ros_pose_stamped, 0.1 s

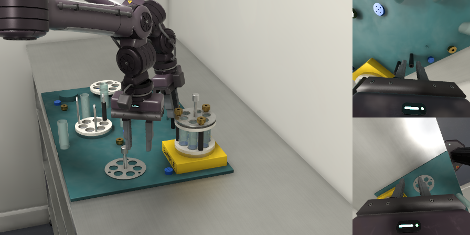R 451 -337 131, -1 0 -100, -89 46 0, 36. L 625 -64 64, 14 -11 -98, 65 76 0, 26. Base. Camera 173 -1420 748, 29 85 -44, 95 -32 0
right_pose: {position: {x: 0.4506, y: -0.3369, z: 0.1314}, orientation: {x: 0.518, y: -0.855, z: 0.000, w: 0.003}}
right_gripper: {position: 0.0356}
left_pose: {position: {x: 0.6248, y: -0.0637, z: 0.0638}, orientation: {x: 0.344, y: 0.935, z: -0.030, w: 0.083}}
left_gripper: {position: 0.0260}
base: {forward: 0.0000, left: 0.0000, turn_left: 0.000}

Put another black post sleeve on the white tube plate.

right_pose: {position: {x: 0.4505, y: -0.3369, z: 0.1314}, orientation: {x: 0.518, y: -0.855, z: 0.000, w: 0.004}}
left_pose: {position: {x: 0.6250, y: -0.0636, z: 0.0640}, orientation: {x: 0.343, y: 0.935, z: -0.030, w: 0.084}}
left_gripper: {position: 0.0104}
base: {forward: 0.0000, left: 0.0001, turn_left: 0.000}
